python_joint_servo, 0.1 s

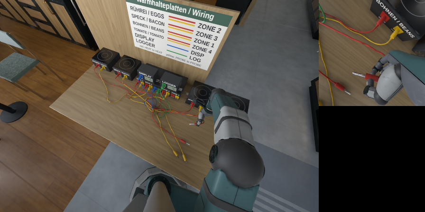R joints -88 56 71 66 10, 59 527 884, -14 -75 -65, 17 63 -76, 2, tips 17 34 106, 19 57 108, 6 45 63. Torso joints 646. Base. Head 108 62. Camera -80 234 1579, -15 45 -88, 95 31 0
arm.servo_j([-1.533, 0.974, 1.240, 1.150, 0.180])
arm.gripper.move(0.002)
arm.move_thumb(0.017, 0.034, 0.106)
arm.move_index(0.019, 0.057, 0.108)
arm.move_middle(0.006, 0.045, 0.063)
torso.move(0.646)
base.move(0.000, 0.000, 0.000)
head.move(1.890, 1.082)

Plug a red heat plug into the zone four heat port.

arm.servo_j([-1.517, 0.911, 1.337, 1.052, 0.440])
arm.gripper.move(0.000)
arm.move_thumb(0.019, 0.044, 0.102)
arm.move_index(0.020, 0.048, 0.103)
arm.move_middle(0.007, 0.045, 0.062)
